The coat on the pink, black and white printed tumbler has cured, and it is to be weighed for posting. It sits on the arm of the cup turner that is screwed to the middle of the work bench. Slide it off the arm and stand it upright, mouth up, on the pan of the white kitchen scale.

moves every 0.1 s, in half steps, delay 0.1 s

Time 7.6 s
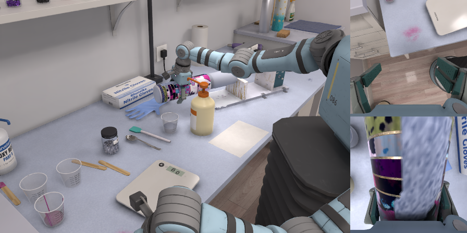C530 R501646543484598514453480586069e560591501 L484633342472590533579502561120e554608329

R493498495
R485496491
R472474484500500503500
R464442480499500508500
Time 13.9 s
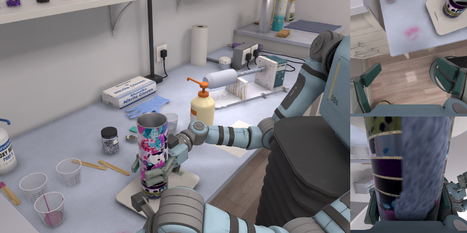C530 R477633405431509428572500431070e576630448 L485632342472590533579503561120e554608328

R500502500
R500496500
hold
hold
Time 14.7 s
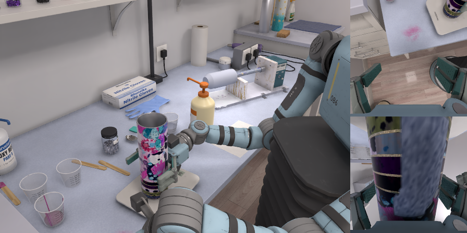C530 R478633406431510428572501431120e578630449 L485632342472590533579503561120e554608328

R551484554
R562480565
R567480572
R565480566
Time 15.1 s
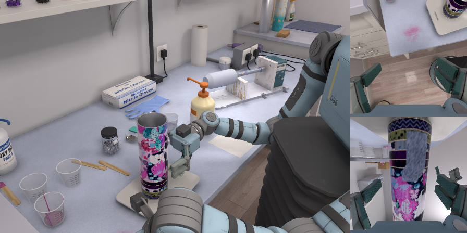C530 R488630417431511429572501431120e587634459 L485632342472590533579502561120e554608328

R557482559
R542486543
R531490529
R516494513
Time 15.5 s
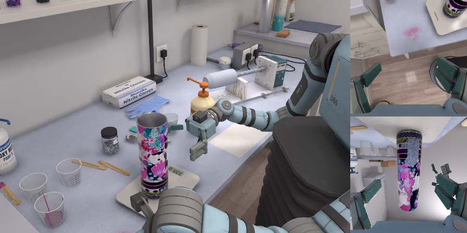C530 R500626429431511429572501431120e598633475 L485632342472590533579502561120e554608328

hold
hold
hold
hold
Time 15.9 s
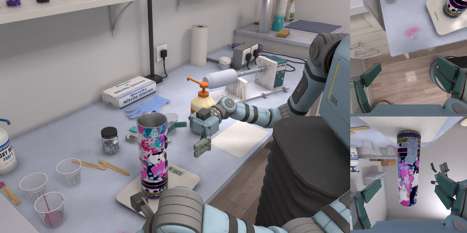C530 R502626431431510428572501431120e600632477 L485632342472590533579503561120e554608328

hold
R500502500
R500502503
hold
R500500500
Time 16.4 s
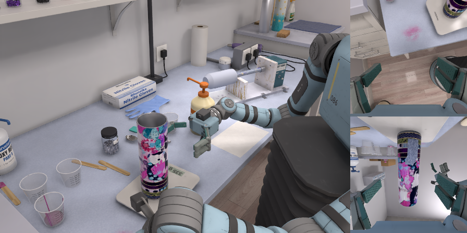C530 R502626431431510428572501431120e600632478 L485632342472590533579503561120e554608328

hold
hold
hold
hold
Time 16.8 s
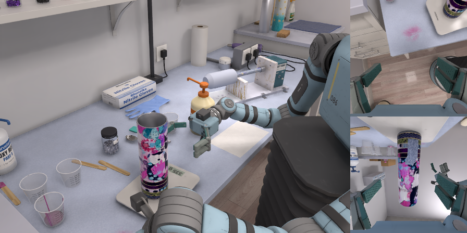C530 R502626431431510428572501431120e600632477 L485632342472590533579503561120e554608328

hold
hold
hold
hold
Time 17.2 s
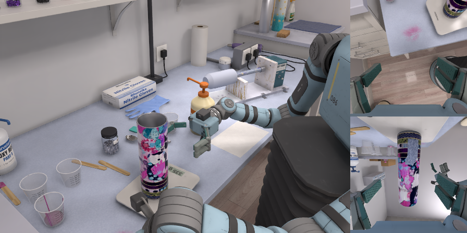C530 R502626431431510428572501431120e600632477 L485632342472590533579503561120e554608328

done
